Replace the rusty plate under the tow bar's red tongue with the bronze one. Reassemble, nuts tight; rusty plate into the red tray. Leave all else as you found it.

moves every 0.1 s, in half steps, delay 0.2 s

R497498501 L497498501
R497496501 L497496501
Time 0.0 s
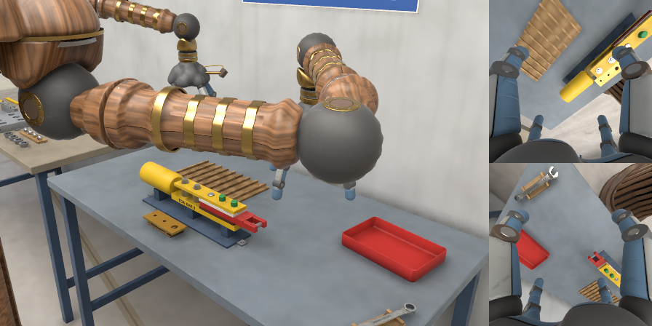C521 R537605493500600500431500573196t500390679i609500679m500609679r391500679e527545390 L458604615500600500569500427196t500610679i610500679m500390679r390500679e356513629

R496488500e503492507 L496490500e504494500
R496476500e501480506 L496478500e504484500
R497468498e503470507 L497468498e506474501
R497460498e503462507 L497462498e506466501
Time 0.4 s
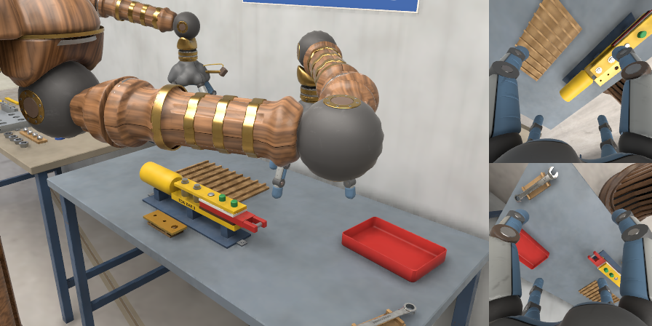C521 R537603493500600500431500573196t500390679i609500679m500609679r391500679e527544390 L458603615500600500569500427196t500610679i610500679m500390679r390500679e356512629

R497452501e503456507 L497454501e506460501
R497446501e504454509 L497446501e504458500
R497444501e503454507 L497444501e506456499
R496452500e503458507 L496452500e506460499
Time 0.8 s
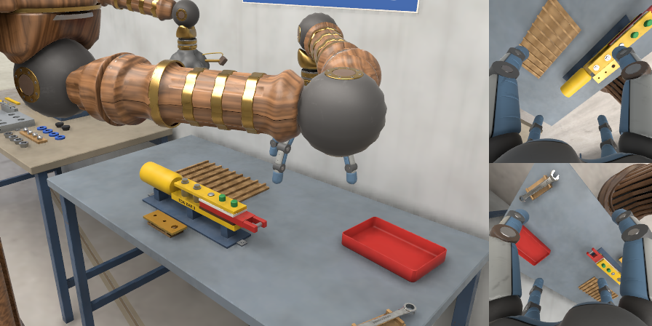C521 R537592493500600500431500573196t500390679i609500679m500609679r391500679e527533390 L458592615500600500569500427196t500610679i610500679m500390679r390500679e356501629

R497460498e503464507 L497460498e506468501
R498460499e503462507 L498460499e506466501
R497458501e503458507 L497458501e507462500
R496460500e503462507 L496460500e506466501
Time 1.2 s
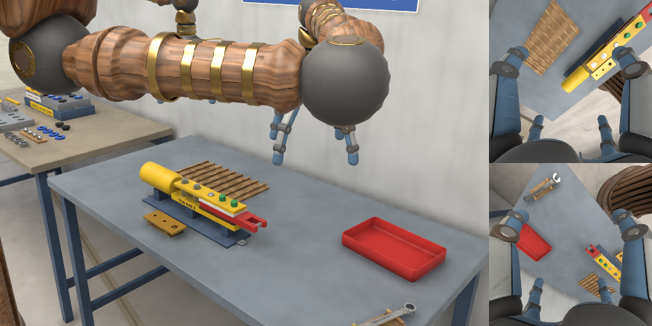C521 R537583493500600500431500573196t500390679i609500679m500609679r391500679e527526390 L458583615500600500569500427196t500610679i610500679m500390679r390500679e356494629

R496458500e503462507 L496460500e506466501
R497454501e503460507 L497456501e507462500
R497458501e503462507 L497458501e507464500
R497460498e503462507 L497460498e506466501
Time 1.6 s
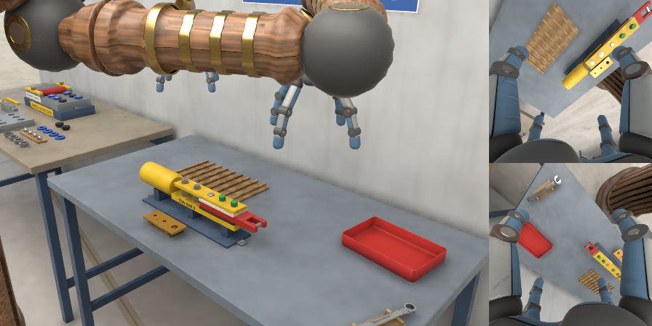C521 R537573493500600500431500573196t500390679i609500679m500609679r391500679e527514390 L458573615500600500569500427196t500610679i610500679m500390679r390500679e356483629

R497458498e503460507 L497460498e506464501
R496454500e503458507 L496456500e506462501
R496454500e503458507 L496454500e506460501
R497452501e505456508 L497452501e507460500
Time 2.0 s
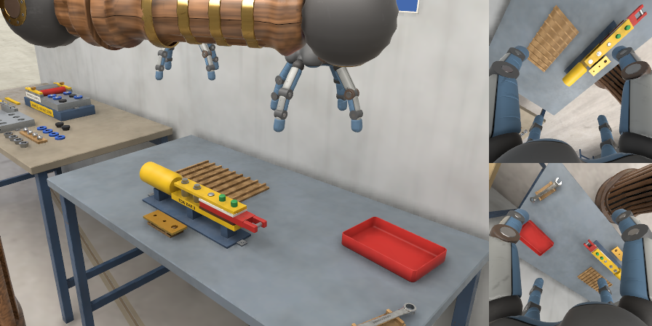C521 R537565493500600500431500573196t500390679i609500679m500609679r391500679e527507390 L458565615500600500569500427196t500610679i610500679m500390679r390500679e356476629

R497456501e504458509 L497456501e507462500
R496458500e503460507 L496458500e506464501
R496458500e503460507 L496460500e506464501
R497462501e503462507 L496464500e508464503
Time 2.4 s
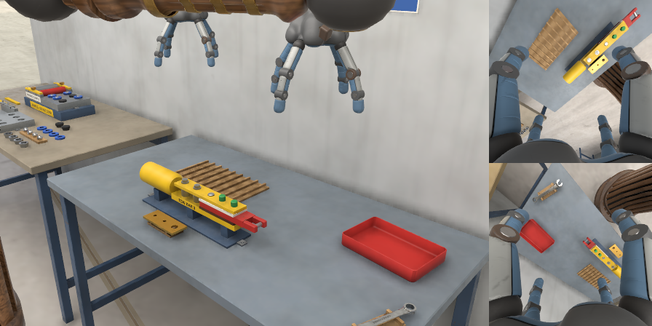C521 R537554493500600500431500573196t500390679i609500679m500609679r391500679e527495390 L458554615500600500569500427196t500610679i610500679m500390679r390500679e356464629

R497472501e503470507 L497472498e509472501
R496482500e503482507 L498482499e509486501
Le506500501
hold
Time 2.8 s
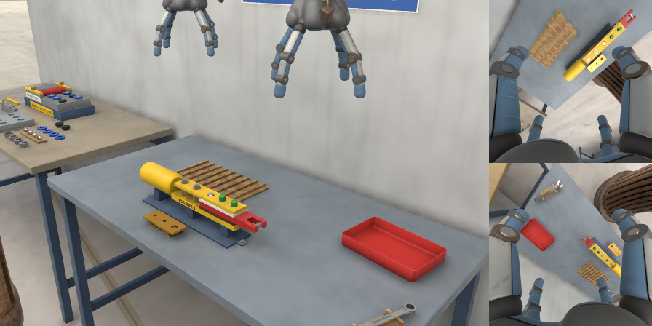C521 R537548493500600500431500573196t500390679i609500679m500609679r391500679e527489390 L458548615500600500569500427196t500610679i610500679m500390679r390500679e356457629

hold
hold
hold
hold
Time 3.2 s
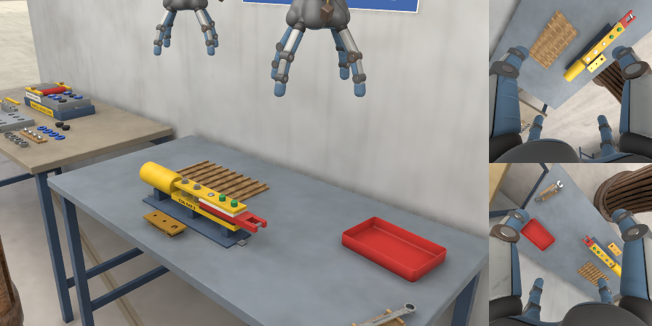C521 R537548493500600500431500573196t500390679i609500679m500609679r391500679e527488390 L458548615500600500569500427196t500610679i610500679m500390679r390500679e356457629

B505498500
L496498500 B514495501
B523493502
B530491502
B534489502
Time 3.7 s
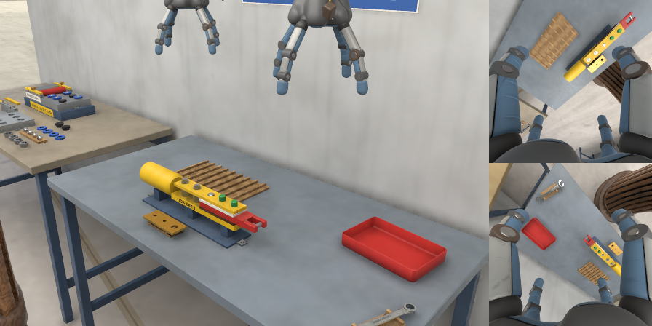C521 R541547496500600500431500572196t500390679i609500679m500609679r391500679e533488393 L461547617500600500569500427196t500610679i610500679m500390679r390500679e361457632

B536488503
B535488503
B531489502
B525492501
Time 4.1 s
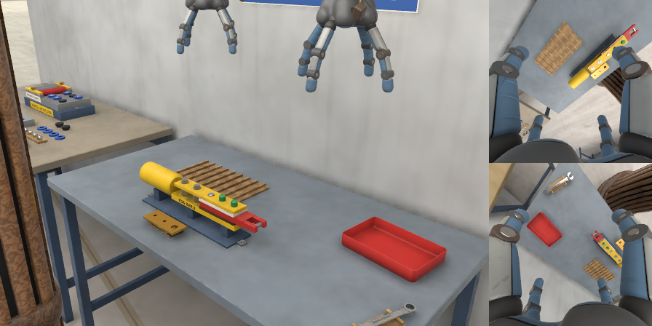C521 R558549506499600500430500572196t500390679i609500679m500609679r391500679e548488401 L477548627499600500569500428196t500610679i610500679m500390679r390500679e374457639

B516495501
B507497501
hold
hold
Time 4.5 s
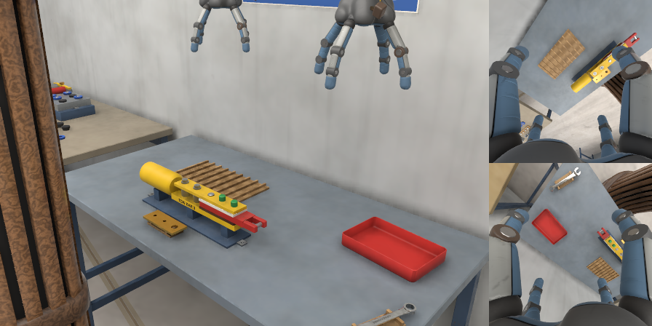C521 R565548509499600500430500572196t500390679i609500679m500609679r391500679e555488404 L484548630499600500570500428196t500610679i610500679m500390679r390500679e380456642

hold
hold
hold
hold
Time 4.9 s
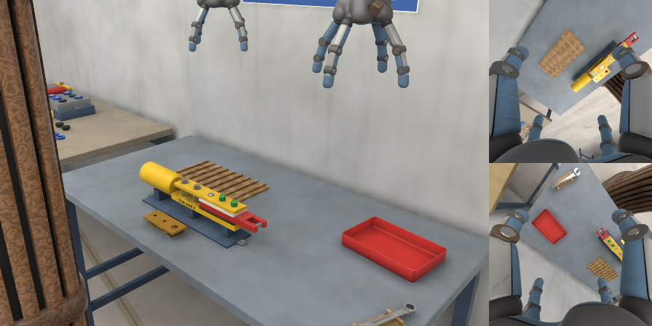C521 R563548508500600500430500572196t500390679i609500679m500609679r391500679e556488405 L482547629500600500570500428196t500610679i610500679m500390679r390500679e381457642

hold
hold
hold
Rt500504500i496500500m500496500r504500500 L493506496500512500500t500496500i495500500m500504500r505500500
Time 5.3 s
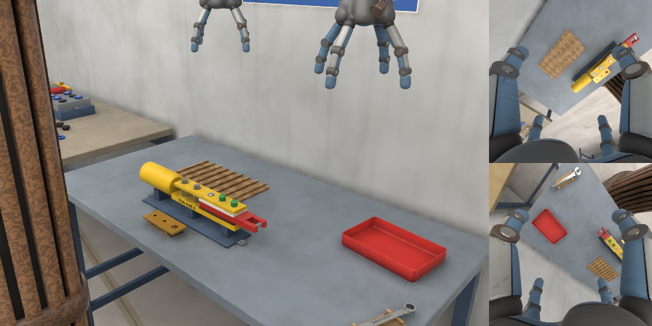C521 R564548509500600500430500572196t500390679i609500679m500609679r391500679e556488405 L484548630500600500570500428196t500610679i610500679m500390679r390500679e381457642

Rt500510500i490500500m500490500r510500500 L496516495500526500500t500490500i490500500m500510500r510500500
R499500502t500511500i489500500m500489500r511500500 L495530492500548500500t500488500i488500500m500512500r512500500
Rt500510500i489500500m500489500r511500500 L495540490500568500500t500490500i489500500m500511500r511500500e507536507
Rt500507500i489500500m500489500r511500500 L493550486500584500500t500493500i489500500m500511500r511500500e507538507
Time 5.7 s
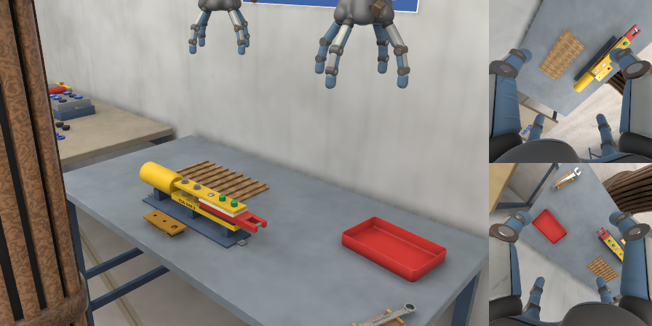C521 R564548509500600500430500572181t500400679i600500679m500600679r400500679e556488405 L483551628500600500553500415181t500600679i600500679m500400679r400500679e381461643

Rt500505500i489500500m500489500r511500500 L492556483500594500500t500495500i489500500m500511500r511500500e509548508
Rt500505500i489500500m500489500r511500500 L491558480498598499500t500495500i489500500m500511500r511500500e507548507
Rt500506500i489500500m500489500r511500500 L491558480498600499500t500494500i489500500m500511500r511500500e508546505
Rt500508500i489500500m500489500r511500500 L492558483501600498500t500492500i489500500m500511500r511500500e508548505
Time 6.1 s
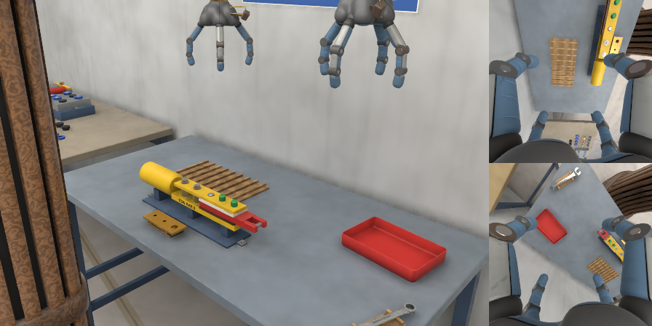C521 R564548509500600500430500572160t500408679i587500679m500587679r413500679e556488405 L482564625500600500485500401159t500592679i587500679m500413679r413500679e382470645

Rt500508500i489500500m500489500r511500500 L494560484501600498500t500492500i489500500m500511500r511500500e512544503
Rt500509500i489500500m500489500r511500500 L492560483500600500500t500491500i488500500m500511500r512500500e513538501
Rt500509500i489500500m500489500r511500500 L492558483500598500500t500491500i488500500m500512500r512500500e514536500
Rt500509500i488500500m500488500r512500500 L492558483500598500500t500491500i488500500m500512500r512500500e512536500
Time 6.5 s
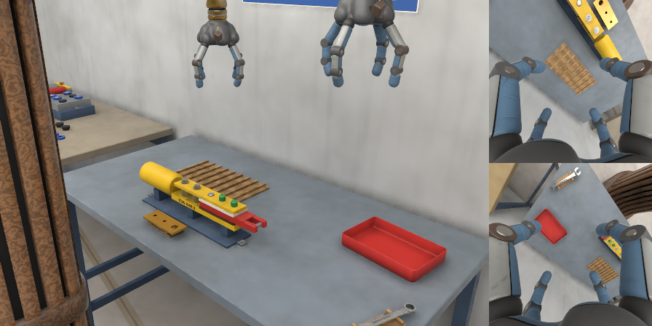C521 R564548509500600500430500572139t500417679i575500679m500575679r425500679e556488405 L481576622500600500426500433139t500583679i575500679m500425679r425500679e383476645

Rt500509500i495500500m500495500r505500500 L492558483500600500500t500491500i488500500m500512500r512500500e514538500
Rt500509500i495500500m500495500r505500500 L492558483500600500500t500491500i488500500m500512500r512500500e516532498
Rt500511500i496500500m500496500r504500500 L490560482500598500500t500489500i488500500m500512500r512500500e516526498
Rt500502499i495500499m500495499r505500499e505506508 L493558481500598500500t500488500i487500500m500513500r512500500e517528496
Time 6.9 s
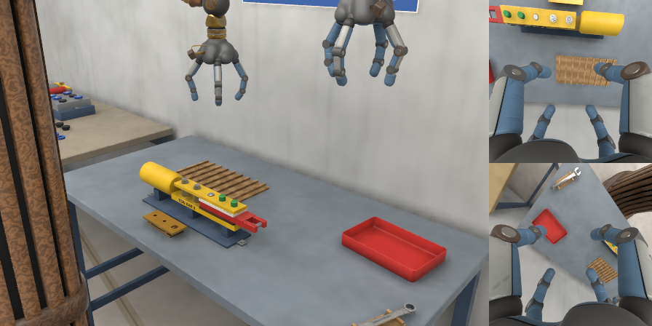C521 R564548509500600500430500572117t500428679i565500679m500565679r435500679e556488405 L480589618499600500400499504114t500572679i561500679m500439679r439500679e385484645

Rt500510498i482500496m500482496r518500496 L493556481498600499500t500488500i487500500m500513500r513500500e519528496
Rt500504500i499500500m500499500r501500500 L492558483500600500500t500487500i487500500m500513500r513500500e519524496
Rt500508499i492500499m500492499r508500499 L492560483501600498500t500487500i487500500m500513500r513500500e522522495
Rt500500501i508500502m500508502r492500502 L492558483501600498500t500487500i487500500m500513500r513500500e523524494
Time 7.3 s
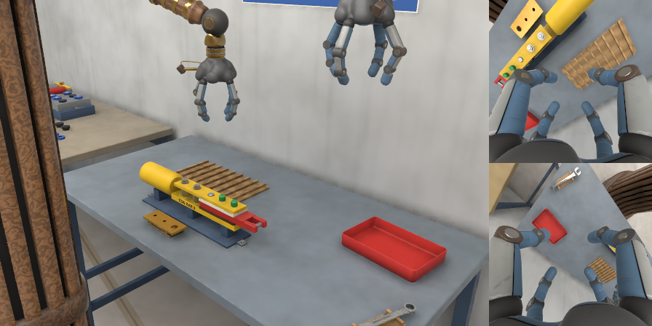C521 R564548509500600500430500572094t500439678i553500677m500553677r447500677e556488405 L479605614499600500438500579080t500555679i544500679m500456679r456500679e389491645

L492556483500598500500t500487500i487500500m500513500r513500500e523522494
Rm500507501r493500501 L492558483500598500500t500487499i493500499m500507499r506500499e529518492
Ri503500500 L493560481500600500500t500487499i494500499m500507499r507500499e529518492
L492556483501600498500t500490499i498500499m500502499r502500499e530518491
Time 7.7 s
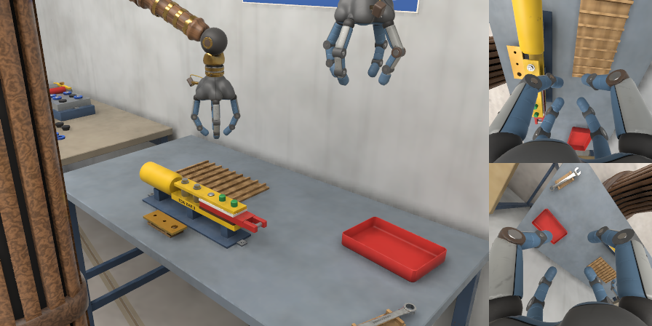C521 R564548509500600500430500572100t500440679i559500679m500559679r441500679e556488405 L478617610499600500501500600052t500540679i531500680m500469680r469500680e393494644

L491556480501600498500t500496498i489500496m500511496r511500496e530516491
L487548472500600500500t500500501i498500500m500502500r502500500e530510491
L481538459500600500500t500500501i499500500m500501500r501500500e530506491
L475526443498600499500t500490497i490500495m500510495r510500495e527502491
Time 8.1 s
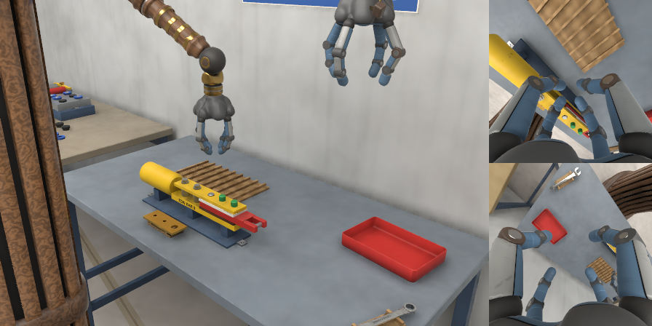C521 R564548509500600500430500572102t500439679i561500679m500561679r439500679e556488405 L477630606500600501571500570034t500530677i524500677m500476677r476500677e399498642

L467516429498600499500t500498500i502500501m500498501r498500501e510516495
L464508422500600500500t500498499i499500500m500501500r501500500e520512491
L462508418500596500500t500494497i492500496m500508496r508500496e543494485
L467508426500586500500t500500501i501500500m500499500r499500500
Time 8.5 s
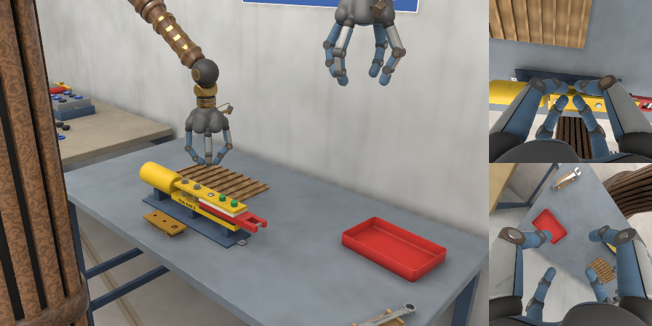C521 R564548509500600500430500572102t500439679i561500679m500561679r439500679e556488405 L471635592500600500600500500027t500525677i521500676m500479676r479500676e404499640

L472508439500572500500t500496499i495500498m500505498r505500498
L479508458500550500500t500504503i510500505m500491505r491500505
L485510476497528501500
L490510489497512501500r493500503
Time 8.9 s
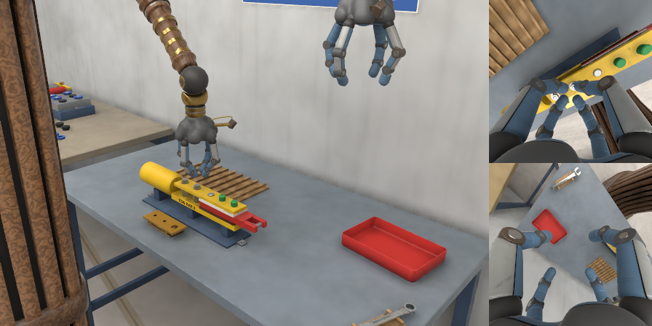C521 R564548509500600500430500572102t500439679i561500679m500561679r439500679e556488405 L465637578500600501581500442022t500523677i518500675m500482675r482500675e413497636

L495506497500504500500i503500501m500497501
hold
hold
hold
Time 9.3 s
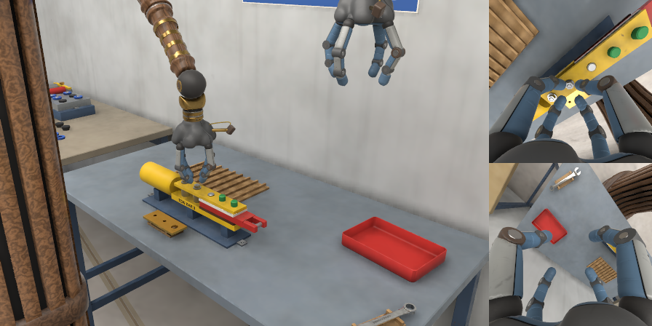C521 R564548509500600500430500572102t500439679i561500679m500561679r439500679e556488405 L464639575500600500576500435032t500526679i526500679m500474679r474500679e416498635

hold
hold
hold
hold
hold
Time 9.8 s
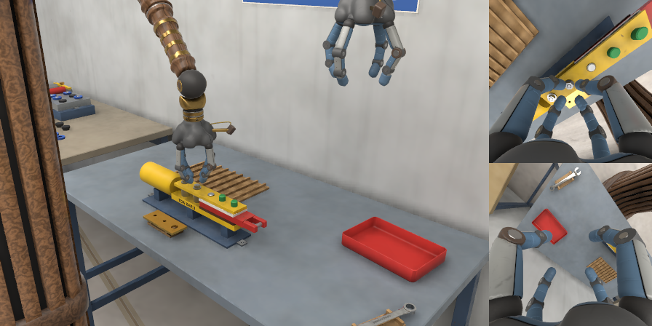C521 R564548509500600500430500572102t500439679i561500679m500561679r439500679e556488405 L464639575500600500576500435032t500526679i526500679m500474679r474500679e416498635

R493496500
L494498501
R493496500
hold
hold
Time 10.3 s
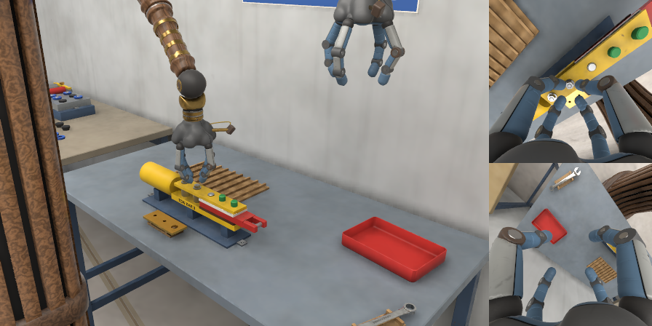C521 R564548509500600500430500572102t500439679i561500679m500561679r439500679e556488405 L464639575500600500576500435032t500526679i526500679m500474679r474500679e416498635

hold
L497506501
L497514501
L499522502
L499524502
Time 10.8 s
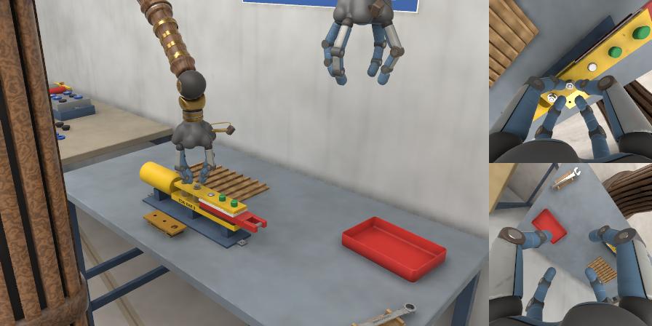C521 R564548509500600500430500572102t500439679i561500679m500561679r439500679e556488405 L464641576500600500576500435032t500526679i526500679m500474679r474500679e416499635

L499522502
L499516502
L497508501
hold
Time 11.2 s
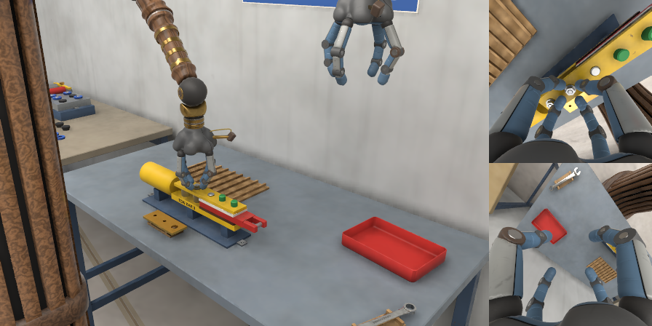C521 R564548509500600500430500572102t500439679i561500679m500561679r439500679e556488405 L464645576500600500576500435032t500526679i526500679m500474679r474500679e417502634

hold
L496498502498498499500t500497500i497500500m500503500r503500500
L498498503498494499500t500495500i495500500m500505500r505500500
L499498502500494500500t500495500i495500500m500506500
R497498501 L497498501500496500500t500495500i494500500m500506500r505500500
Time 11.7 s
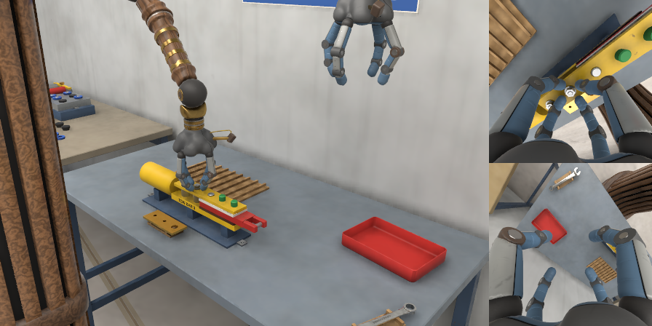C521 R564548509500600500430500572102t500439679i561500679m500561679r439500679e556488405 L464646576500600500577500436030t500524679i525500679m500475679r475500679e416503635

L497498498500496500500t500495500i494500500m500506500r505500500
L497498498500494500500t500495500i494500500m500506500r505500500
L497500501500494500500t500495500i494500500m500506500r506500500
L497500501500488500500t500499499i498500499m500502499r502500499
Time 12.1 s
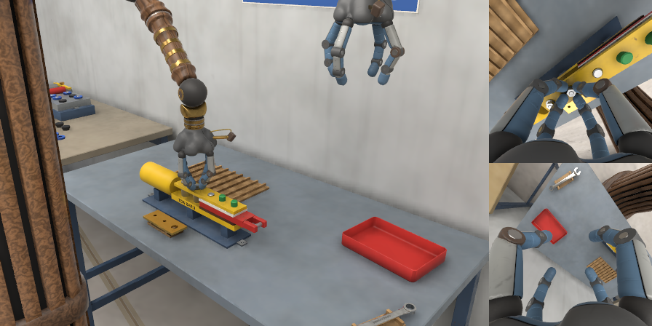C521 R564548509500600500430500572102t500439679i561500679m500561679r439500679e556488405 L464645576500600500579500439017t500518679i518500679m500482680r481500679e415504635

L497500501500452500500t500495497i492500495m500508495r508500495
L497500501501412498500t500490494i486500491m500515490r515500491
L496500502501396498500t500487493i482500489m498520488r518500489
L497500501500394500500
